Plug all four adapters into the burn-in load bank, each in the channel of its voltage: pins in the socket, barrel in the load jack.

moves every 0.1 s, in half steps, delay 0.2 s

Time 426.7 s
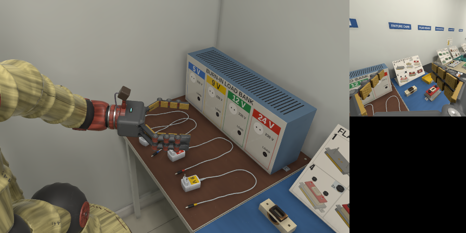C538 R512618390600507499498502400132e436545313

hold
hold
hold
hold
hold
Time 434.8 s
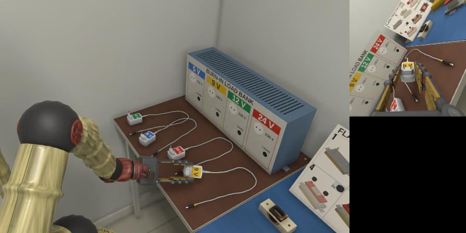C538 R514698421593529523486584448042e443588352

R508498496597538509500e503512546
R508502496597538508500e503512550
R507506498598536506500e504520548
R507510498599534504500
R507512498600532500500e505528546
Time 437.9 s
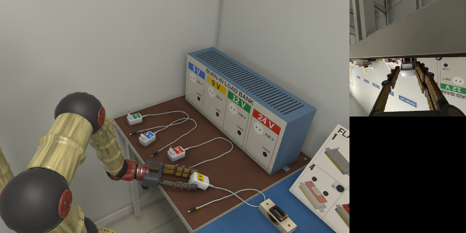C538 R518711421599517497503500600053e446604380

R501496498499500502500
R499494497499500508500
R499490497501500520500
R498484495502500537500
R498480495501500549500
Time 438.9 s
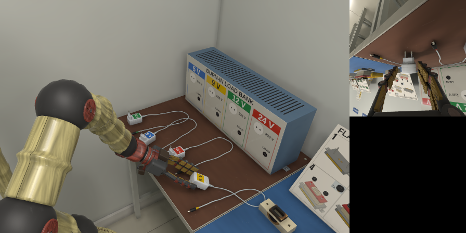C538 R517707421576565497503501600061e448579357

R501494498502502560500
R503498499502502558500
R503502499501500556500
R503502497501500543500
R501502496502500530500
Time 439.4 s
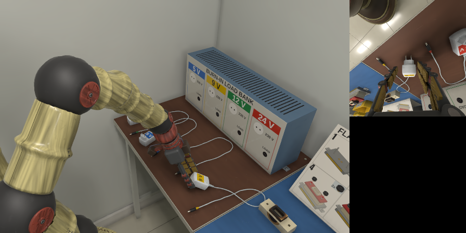C538 R517706421535594498503501600061e454568356

R499500497502500518500
hold
hold
R499498497500502500469
hold
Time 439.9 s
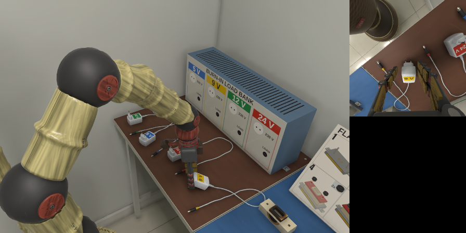C538 R518706421511599500502500600061e462567360

hold
hold
hold
hold
hold
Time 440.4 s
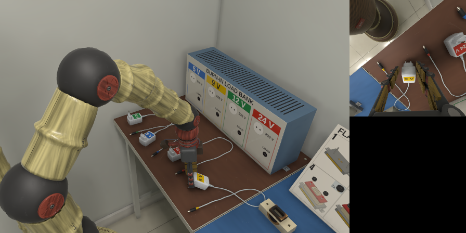C538 R518706421511599500503500600043e462567360

hold
hold
R499490496
R499478496
R501460498499494497500
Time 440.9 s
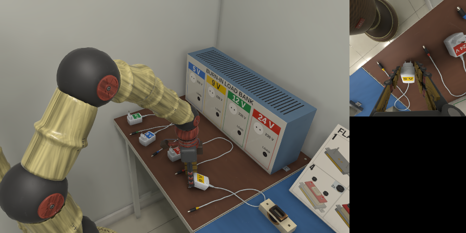C538 R518706421511599500503500600042e461567359

R504446501497484497500
R505442510493464491500
R506446519489444483500
R507452534487424478500
R503456546481412476500
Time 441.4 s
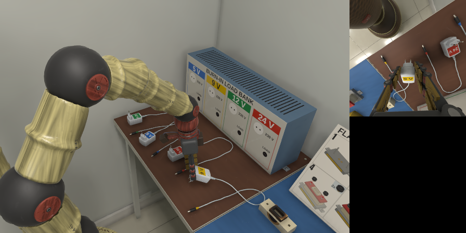C538 R518696422514599499489503599042e458564356

R499462557478408473500
R493464566478406473500
R488468574475406474500
R485470582473408473500
R483474589470410470500
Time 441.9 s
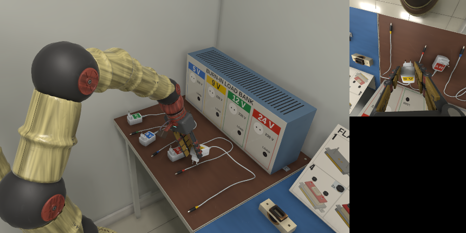C538 R518685438538592503420531551042e452562358

R481474593470410470500
R482478598467412469500
R482478602466414464500
R484484603465416462500
R488484604463416461500
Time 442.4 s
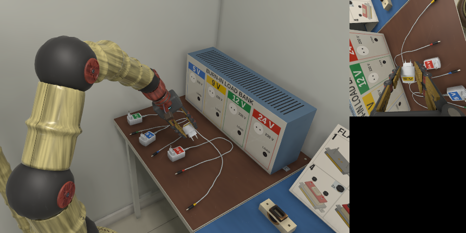C538 R514679464555582516425556465042e451565369

R493486602460418458500
R498488599459422455500
R509492593458424453500
R520492586454428451500
R533496574456436452500
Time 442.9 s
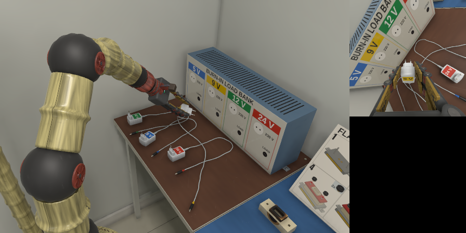C538 R511677493565568533498545411042e451571385

R542498560461446456500
R548498545473462469500
R548496532485480482500
R540494519495492492500
R528494510499498497500
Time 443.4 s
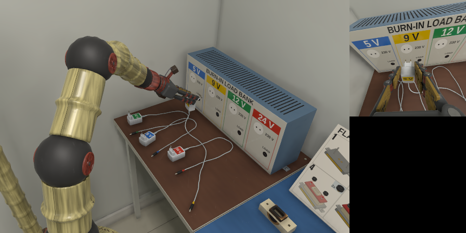C538 R520677510569558543550505414042e454576394

R515494501
R505496498
hold
R501498496
hold
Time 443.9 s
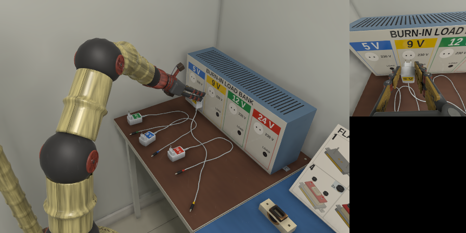C538 R526677514569557544554500416042e457578397

hold
hold
R505494498500498500500
R511494500498496499500
R518494504498496499500
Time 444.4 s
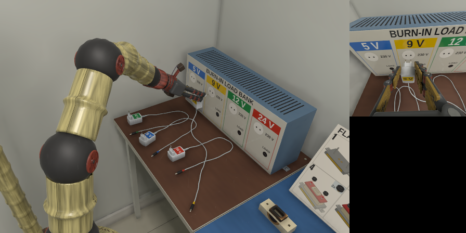C538 R526677514569557544553501415042e457578397

R523494508498496499500
R526494510498496499500
R524494509500496500500
R517494506
R511494504
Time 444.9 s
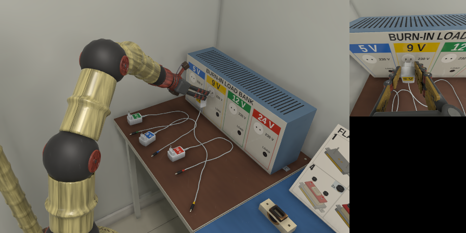C538 R532677517568558545556498417042e460579399

hold
hold
hold
hold
hold
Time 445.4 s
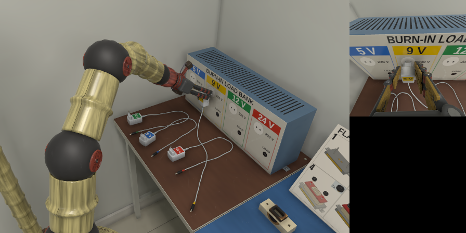C538 R533677518567558546557499418042e461580399

R509496503
R516496508
R522496510
R526496511
R524496511
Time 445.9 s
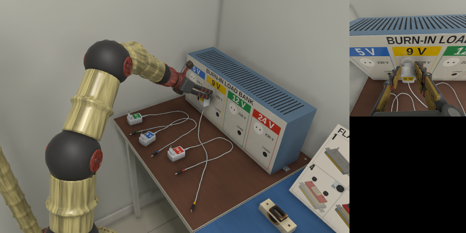C538 R534676518567558546557499418042e462580400

hold
R506496502
R499496496
R498496495
hold
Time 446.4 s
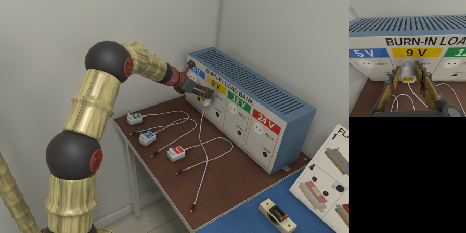C538 R535677519567559546557499418042e462581401

hold
hold
hold
hold
hold
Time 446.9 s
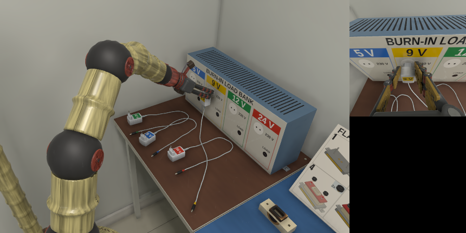C538 R535677519567558546557499418042e462580400

hold
hold
hold
hold
hold
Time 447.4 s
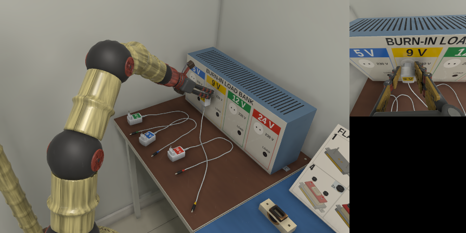C538 R535677519567558546557499418042e462580400

hold
hold
hold
hold
hold
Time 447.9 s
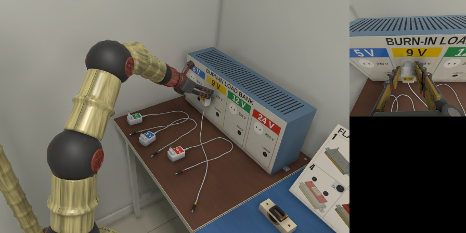C538 R535677519567558546557499418042e462580400

hold
hold
hold
hold
hold
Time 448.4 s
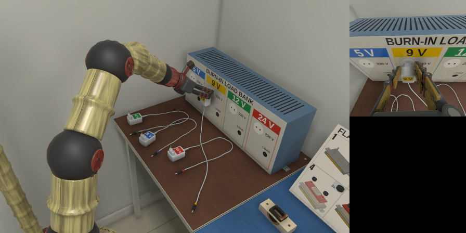C538 R535677519567558546557499418042e462580400

R501496498500500500519
hold
hold
hold
hold
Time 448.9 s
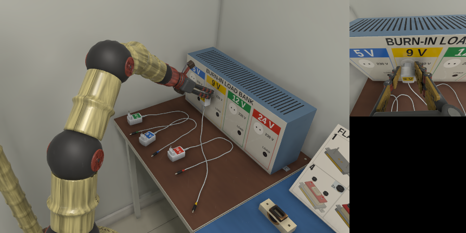C538 R535677519567558546557499418042e462580400

hold
R498494495
R487492489
R475488480502502501467
R459484466504504501500
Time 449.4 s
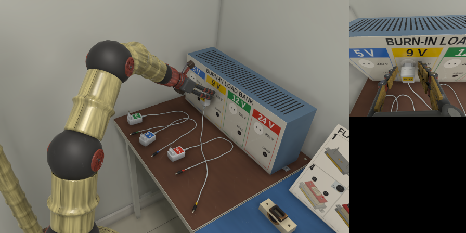C538 R535677519567558546557499418061e462580400

R449480454508512507500
R454484439520528516500
R468490429531548526500
R482498419541564534500
R492502412548576537500
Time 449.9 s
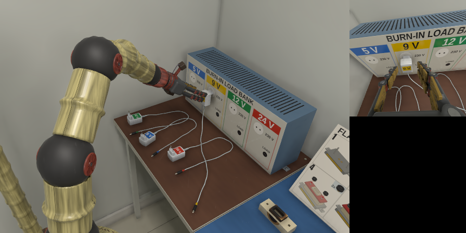C538 R525673509569558544548509413058e456575392

R496506405551584535500
R496506401552586534500
R496508399551586529500
R499510397550588527500
R499512397551590525500
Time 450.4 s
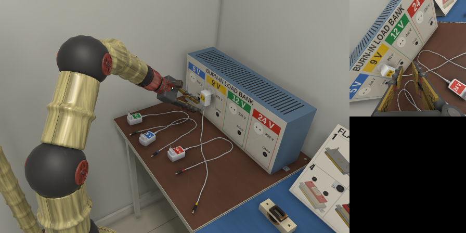C538 R522674486572565522476554419028e452571384

R501512398550592520500
R501514398547594517500
R500516400545594516500
R501518403544594514500
R501518404543596509500
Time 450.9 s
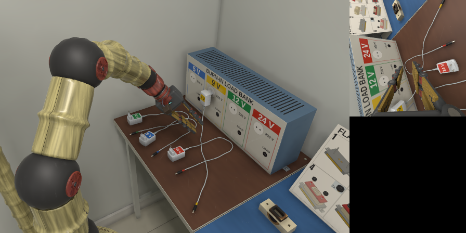C538 R522678456564576494424565505028e453568373

R501520409542598509500
R502520413542598507500
R502522418539598504500
R501522420537598503500
R501522426535598502500
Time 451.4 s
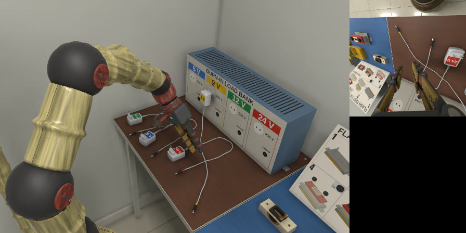C538 R522684435547586479455544578028e455567367

R499524432532600501500
R499526438530600500500
R500528442528600499500
R499528449526600499500
R499530455524602498500
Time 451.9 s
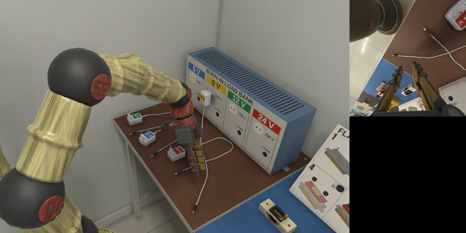C538 R522692414521595475549511586028e458567358

R499530461522602499500
R499530468520602499500
R497534473517598500500
R496532482515590501500
R498522489510568502500
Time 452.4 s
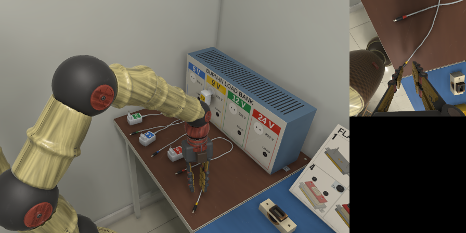C538 R522701404502599484600499510028e462569354

R498514493506544500500
R498506495503522499500
hold
hold
hold
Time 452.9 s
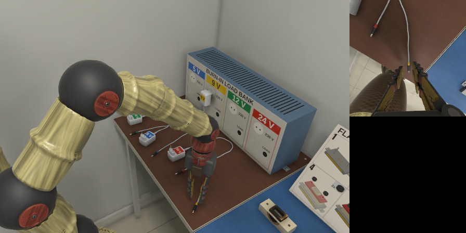C538 R521706402496600491593500464028e463570354

R503502499500500500500
R504510501
R505520504500502500500
R505526504
R504526501
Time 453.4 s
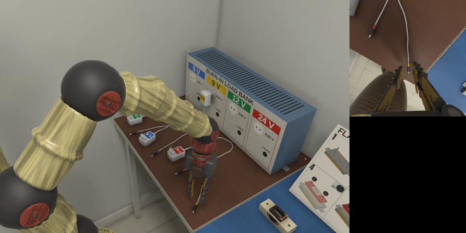C538 R522708403496600491593500464028e464570355

R502522501
R501516498
R499508497
R499502497
hold
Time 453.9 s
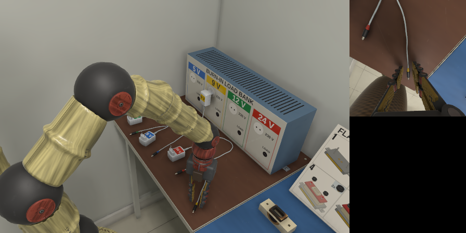C538 R523715403496600491593500463028e468573358

hold
R501496498500502500472
hold
R499498497500500500500
R499498497
hold
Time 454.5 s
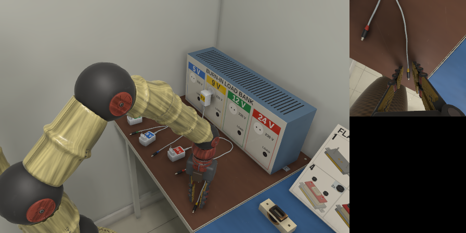C538 R523715404496600491593500462028e468573358

hold
hold
hold
hold
hold
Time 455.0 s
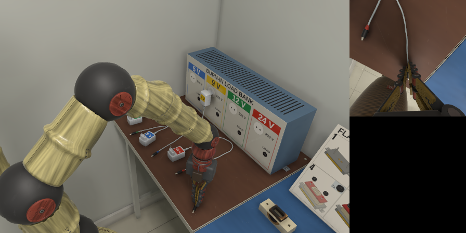C538 R523715404496600491593500463000e468573358

R499488497500500500528
R499480497
R501468498
R499462496
R499464496
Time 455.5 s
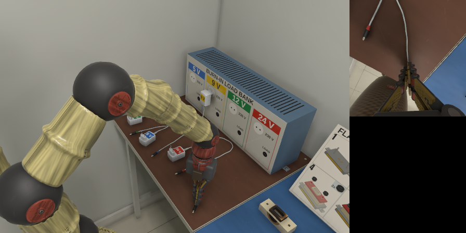C538 R522713404496600491593500463000e468572358

R499476497
R501486498
hold
R501496498
hold
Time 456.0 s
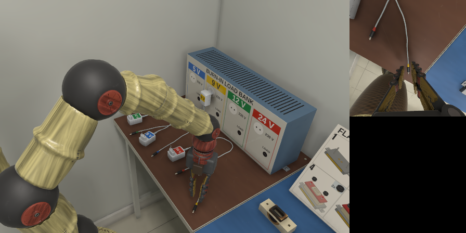C538 R523706403496600491593500463028e465570355

hold
hold
R499504497
R499512497
R501520498
R501524498
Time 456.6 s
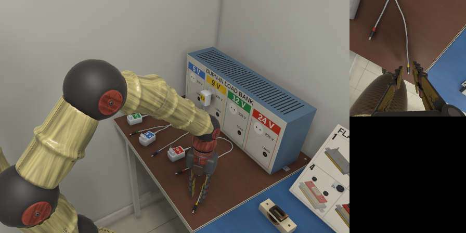C538 R522707403496600491593500463028e465570355

R499526497
R499524497
R499516497
R499508497
hold
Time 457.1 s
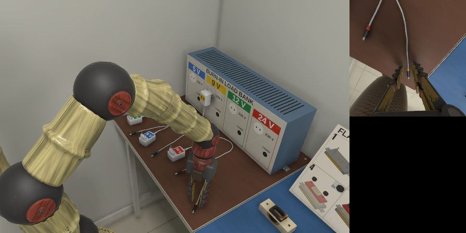C538 R523714404496599491593500463028e468573358

hold
R501496498500502500472
hold
hold
R499498497
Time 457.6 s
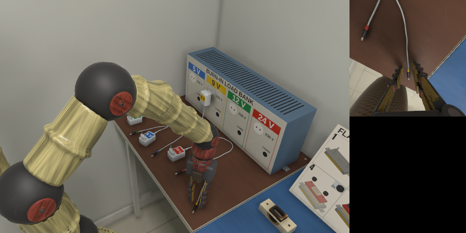C538 R523715404496599491592500462028e469573359

hold
hold
hold
hold
hold
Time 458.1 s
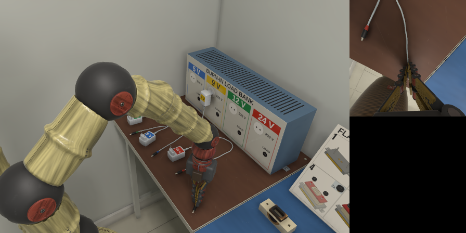C538 R522715404496599491592500462000e469573359

hold
R501490498501500498528
R499480497
R499466497
R499460497
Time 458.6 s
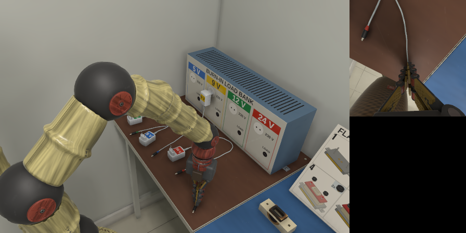C538 R522713404497600491592499462000e467572358

R501466496
R501476498
R501486498
hold
hold
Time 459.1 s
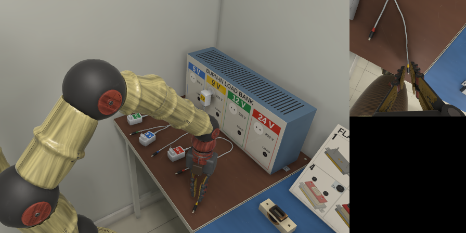C538 R523706404497600491592499462019e465570355

hold
R499502497
R499510497501500503500
R501520498501502503500
R501526498
R499526497
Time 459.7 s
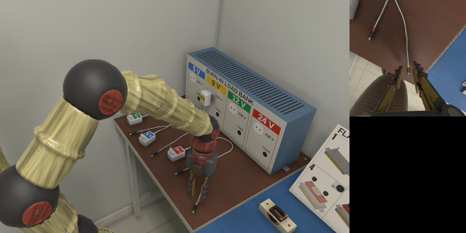C538 R522708403496600491592500462028e465570356

R499520497
R499514496
R499508496
R501504498
hold
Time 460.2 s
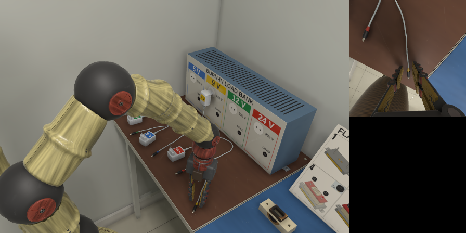C538 R523714403496600491592501461028e468573358

hold
R499496497500500500472
hold
hold
hold
hold
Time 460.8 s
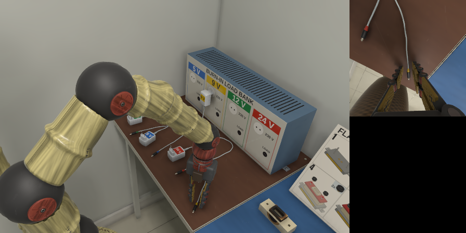C538 R523715404496600491592501461026e469573359

hold
hold
hold
hold
hold
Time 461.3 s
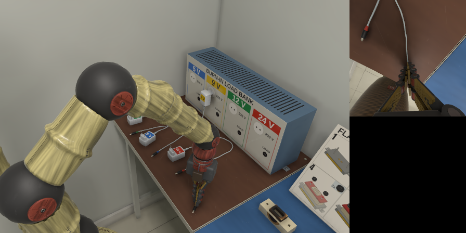C538 R523715404496600491592501461000e469573359

R499490497500500500528
R499480497
R499466497
R499460497
R501464498
